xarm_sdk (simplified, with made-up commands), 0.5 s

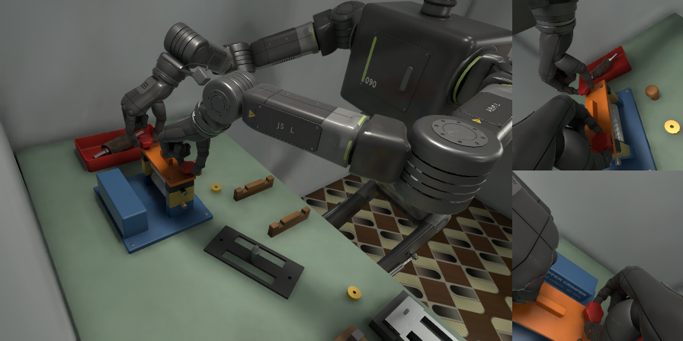R 605 -158 139, 0 1 -100, 99 14 1, 13, tips 14 27 124, 15 66 126, 7 43 68, -10 40 60, -21 39 54. L 546 -43 139, 0 1 -100, -45 89 1, 14, tips 16 -26 124, 16 -66 126, 6 -44 67, -10 -40 60, -21 -40 54. Base. Camera 725 467 544, -45 -66 -60, -87 47 14
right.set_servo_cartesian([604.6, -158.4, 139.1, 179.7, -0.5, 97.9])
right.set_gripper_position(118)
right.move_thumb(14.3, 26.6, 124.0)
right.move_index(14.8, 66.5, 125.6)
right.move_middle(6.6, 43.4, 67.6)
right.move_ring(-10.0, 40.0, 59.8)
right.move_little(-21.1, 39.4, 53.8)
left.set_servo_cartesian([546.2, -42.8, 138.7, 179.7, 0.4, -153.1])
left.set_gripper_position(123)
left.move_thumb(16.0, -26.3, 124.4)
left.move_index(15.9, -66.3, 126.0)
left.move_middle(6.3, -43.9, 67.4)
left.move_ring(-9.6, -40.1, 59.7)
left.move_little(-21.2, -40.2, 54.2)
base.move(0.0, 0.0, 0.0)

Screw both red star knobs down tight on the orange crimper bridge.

right.set_servo_cartesian([603.7, -158.0, 139.7, 179.8, -0.2, 78.5])
right.set_gripper_position(5)
right.move_thumb(17.8, 46.2, 118.1)
right.move_index(18.9, 43.0, 117.3)
right.move_middle(6.7, 43.4, 64.1)
right.move_ring(-9.7, 40.5, 57.6)
right.move_little(-20.8, 40.3, 52.0)
left.set_servo_cartesian([546.7, -42.4, 139.3, 180.1, 0.2, -172.7])
left.set_gripper_position(2)
left.move_thumb(16.7, -47.7, 117.6)
left.move_index(19.0, -42.7, 117.8)
left.move_middle(6.3, -43.9, 62.8)
left.move_ring(-9.6, -41.1, 56.4)
left.move_little(-21.4, -41.9, 51.2)
base.move(-0.1, 0.1, 0.0)
